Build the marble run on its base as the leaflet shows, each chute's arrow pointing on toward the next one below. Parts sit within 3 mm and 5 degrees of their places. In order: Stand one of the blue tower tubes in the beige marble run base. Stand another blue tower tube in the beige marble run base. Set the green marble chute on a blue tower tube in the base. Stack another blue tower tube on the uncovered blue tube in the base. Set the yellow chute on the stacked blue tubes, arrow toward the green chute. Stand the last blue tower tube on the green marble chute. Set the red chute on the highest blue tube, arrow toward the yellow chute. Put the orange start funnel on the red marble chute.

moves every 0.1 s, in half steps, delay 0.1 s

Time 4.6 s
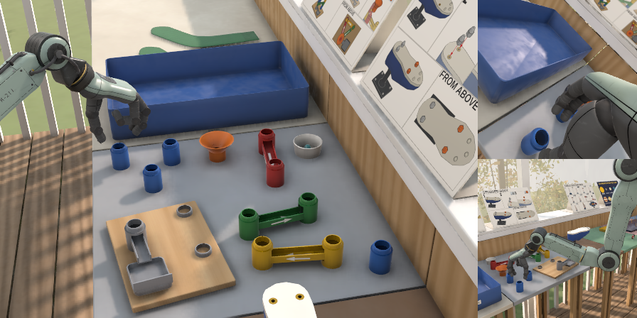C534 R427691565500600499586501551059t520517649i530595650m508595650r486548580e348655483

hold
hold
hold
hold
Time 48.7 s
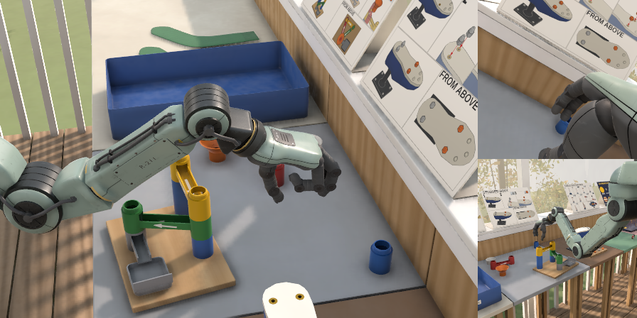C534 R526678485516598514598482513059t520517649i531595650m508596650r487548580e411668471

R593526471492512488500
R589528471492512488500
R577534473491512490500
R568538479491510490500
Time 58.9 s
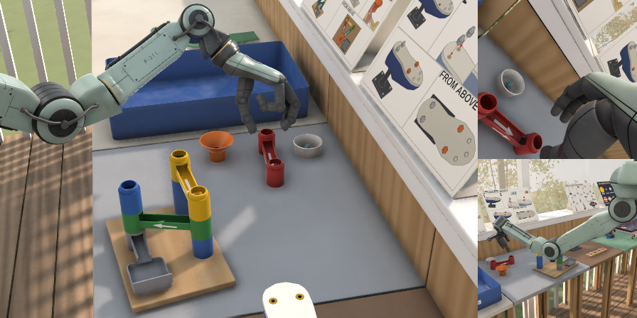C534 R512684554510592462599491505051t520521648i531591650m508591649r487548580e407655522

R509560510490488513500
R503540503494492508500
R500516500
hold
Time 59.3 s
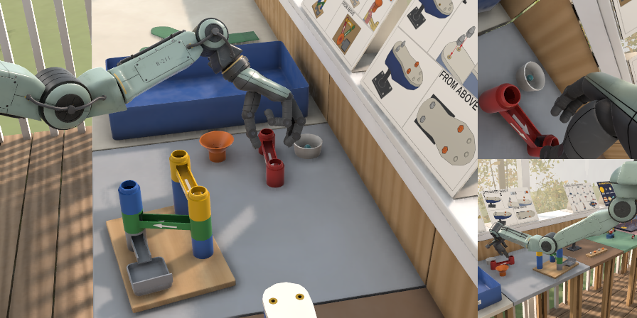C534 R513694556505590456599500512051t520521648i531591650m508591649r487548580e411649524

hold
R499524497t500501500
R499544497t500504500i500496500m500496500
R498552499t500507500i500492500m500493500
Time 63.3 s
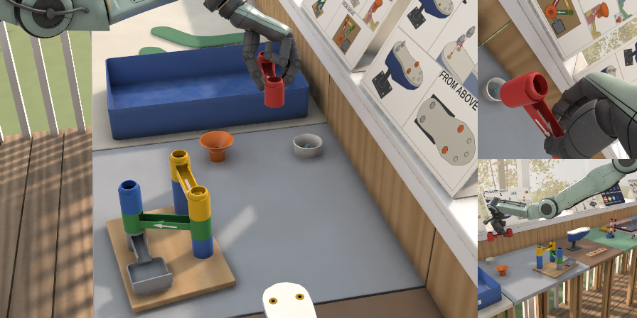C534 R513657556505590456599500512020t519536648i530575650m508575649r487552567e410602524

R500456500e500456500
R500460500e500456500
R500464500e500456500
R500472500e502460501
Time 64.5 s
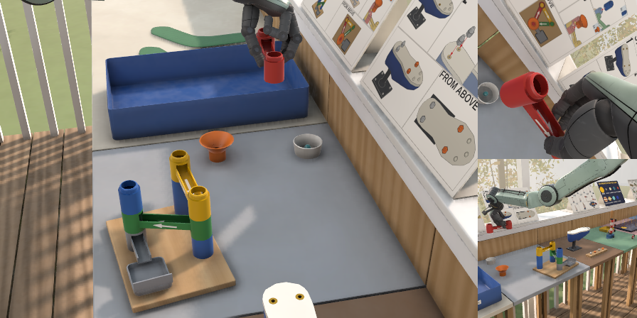C534 R513645556505590456599500512020t519536648i530575650m508575649r487552567e410587524

B465500500
B462500501
B468500501
B481500500
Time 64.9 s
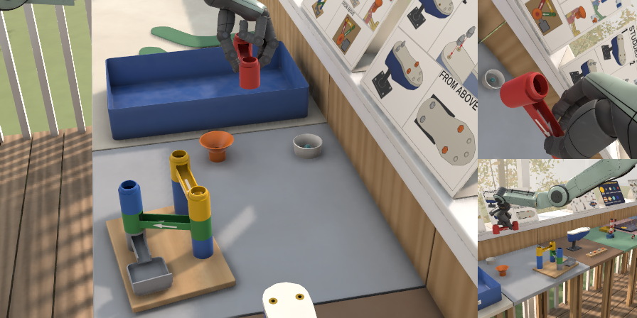C534 R498644548506590457599500512020t519536648i530575650m508575649r487552567e398586517

R511510505
hold
hold
hold
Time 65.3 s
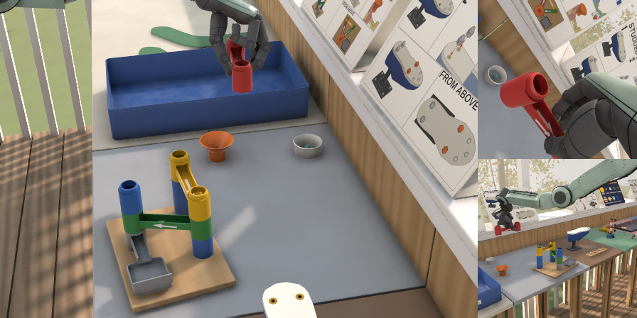C534 R498645548505590456599500512020t519536648i530575650m508575649r487552567e394587515

hold
hold
hold
hold
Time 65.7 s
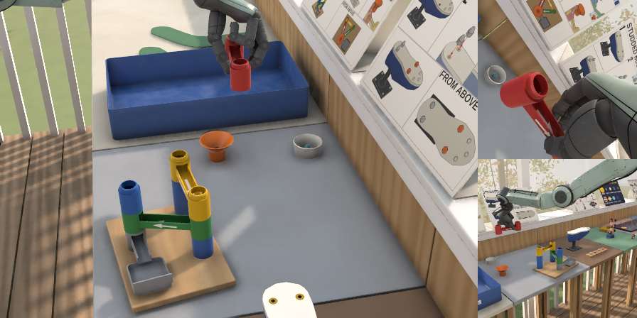C534 R496644547506590457599500512020t519536648i530575650m508575649r487552567e394586515

hold
hold
R493484495500488500500
R492476494500474500500
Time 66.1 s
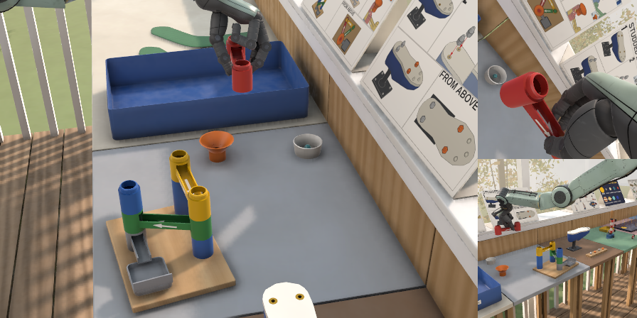C534 R497644547506590457599500513020t519536648i530575650m508575649r487552567e394586515

R486480487500468500500
R483484479500466500500
R478488475502464501500
R472494470502460501500
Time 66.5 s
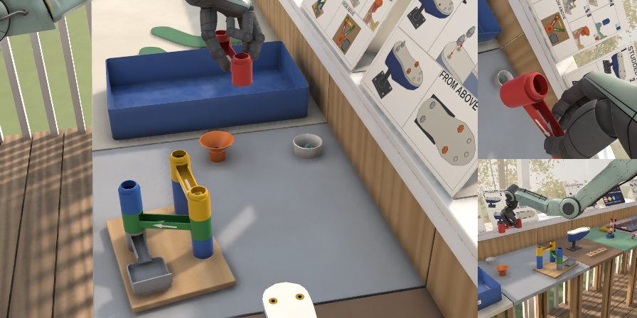C534 R494640544517590459593500538020t519536648i530575650m508575649r487552567e388599507

R465502465500454500500
R463512460500448500500
R462518457499446502500
R464522458501444503500
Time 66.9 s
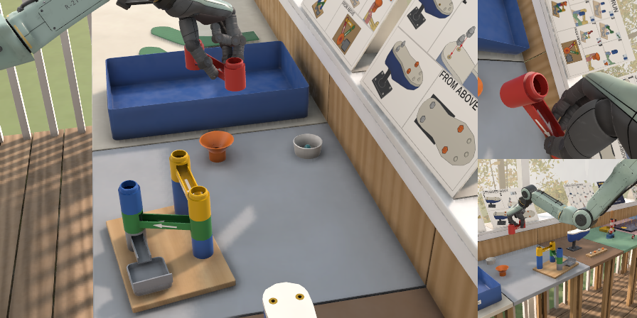C534 R487641537531590468573499569020t519536648i530575650m508575649r487552567e379612495

R464524458501442503500
R465526456501442503500
R465526456501442503500
R465526456501440503500
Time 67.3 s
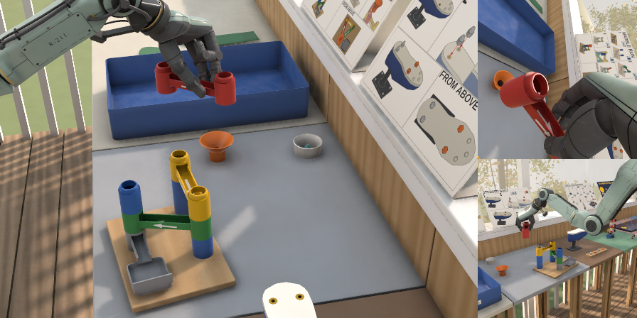C534 R479646528541590485536499593020t519536648i530575650m508575649r487552567e372619483

R463528454501438503500
R464532452499436502500
R464532452499436502500
R463530454500436504500
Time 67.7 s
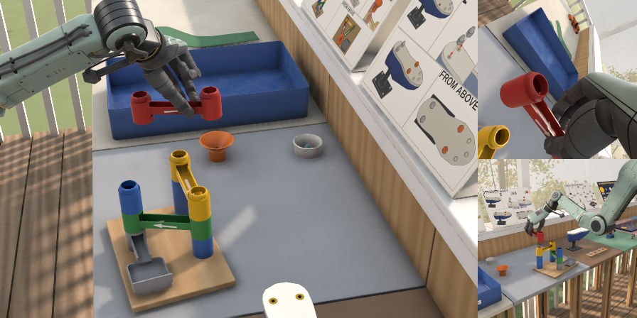C534 R471652519544589505489500599020t519536648i530575650m508575649r487552567e371621474

R463530454500434504500
R466532453498434504500
R467534455498434504500
R474532465498444504500
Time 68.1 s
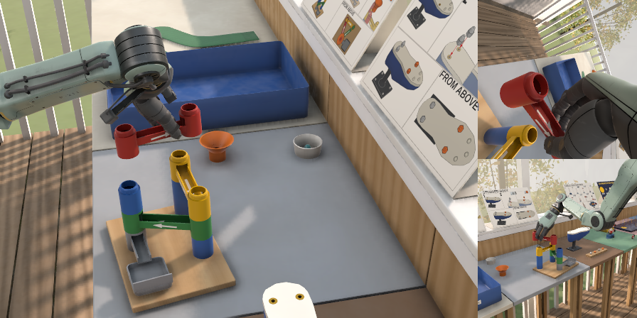C534 R463658510536590526443500582020t519536648i530575650m508575649r487552567e378618469

R484530476498458504500
R492520488498476504500
R497506497
hold
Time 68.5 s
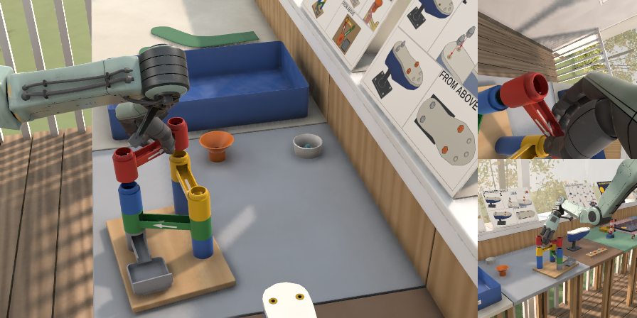C534 R459664506527590535423499564020t519536648i530575650m508575649r487552567e385613467

R498498499497500501500
hold
hold
R502510501
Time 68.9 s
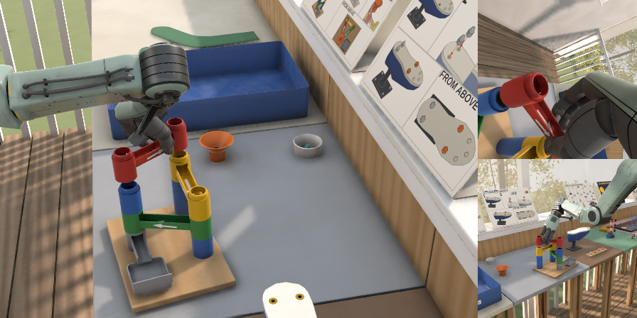C534 R459663505527590534423499564020t519536648i530575650m508575649r487552567e385613467

R504524502497500501500
R502526501
R500522500
R500518500
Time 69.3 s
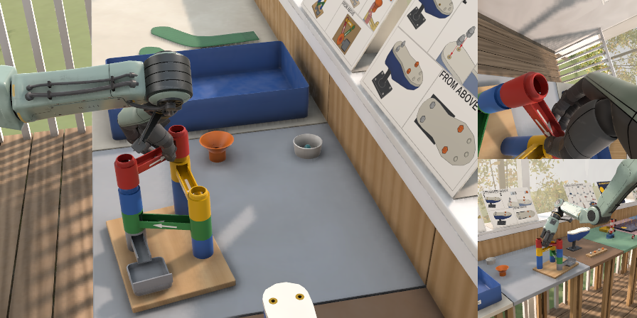C534 R460668506526591533423500563020t519536648i530575650m508575649r487552567e386612468

R501514498
R501508498
R498504499
hold
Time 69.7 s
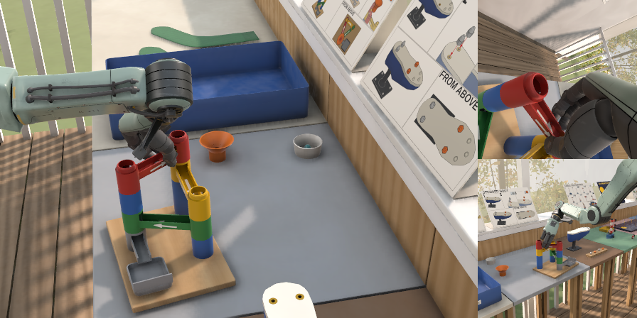C534 R460670505526591533423500563020t519536648i530575649m508575649r487552567e386612468

hold
Rt503525491i499488496m499488495
R500502500t501511497i500495499m500495498
Rt500499500i499500500m501500500
Ri500501500m500501500
Ri500501500
Rt500500499i500501500m500501500
Rt500499500i500502500m500502500
Rt500495500i500506500m500507500r500499502
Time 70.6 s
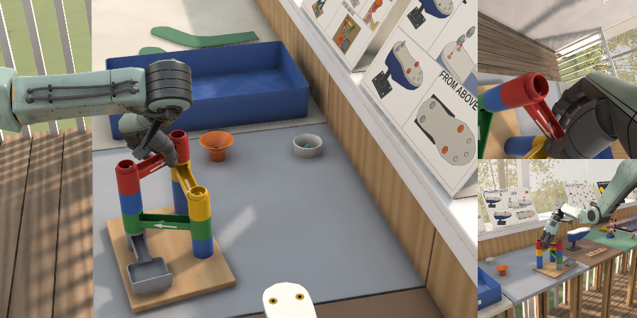C534 R460671505526591533423500564025t519533648i530577650m508577650r487552567e386612468

Rt500491501i500509500m500510500r500498506
Rt500489500i500511500m500511500r500499506
Rr500499507
Rr500499506
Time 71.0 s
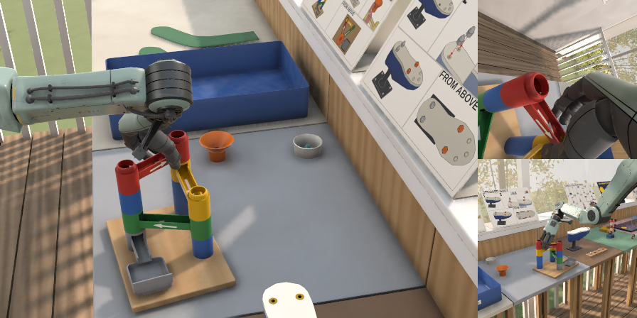C534 R460671505526591533423500564046t519523648i530588650m508588650r487550573e386612468

R500494500t501500500r500498505
R500470500499504502500t501498500i500503500m500503500
R501444503497512503500t500494500i500507500m500507500
R501424507494528504500t500491500i500509500m500509500
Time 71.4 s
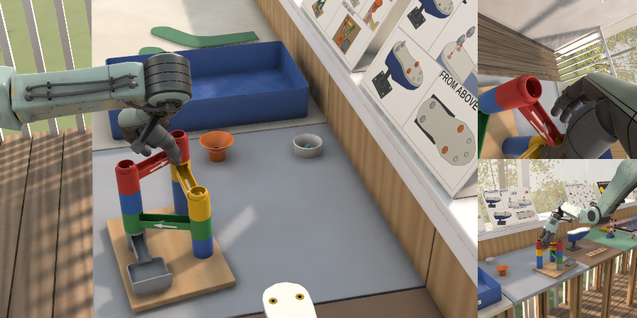C534 R460666505526591531424499566052t520521648i530592650m508592650r487548579e385612468

R502412516493542506500t500489500i500510500m500510500
R505410528493550510500t500489500i500511500m500511500
R512414542495552511500t500489500i500511500m500511500
R520430563495554511500t500489500i500511500m500511500
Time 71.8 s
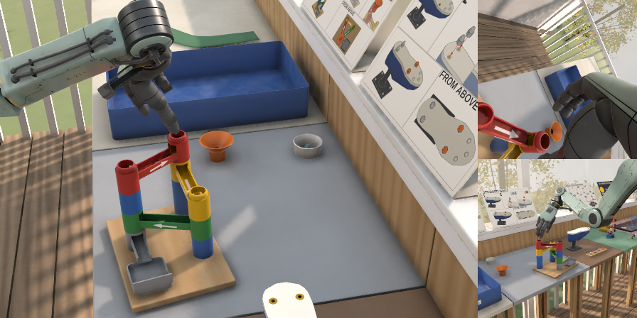C534 R461647509529594517449500586079t519508648i530605650m508605650r487548579e382615469

R528448582495556511500t500492500
R532474597497556512500
R533498604499558513500
R534518602502558512500
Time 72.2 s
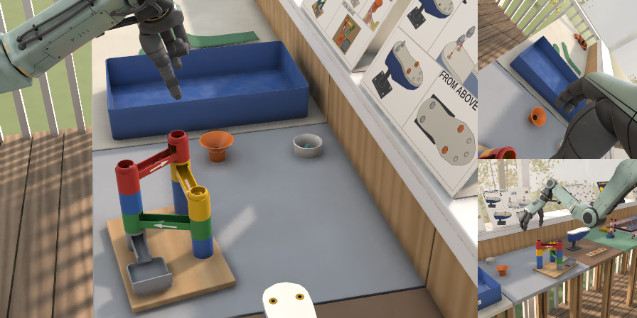C534 R467638527524597502490501599097t519498648i530614650m508614650r487548579e383613477

R536528598502556510500
R535538596502556510500
R533542595504558511500
R532548592507558509500
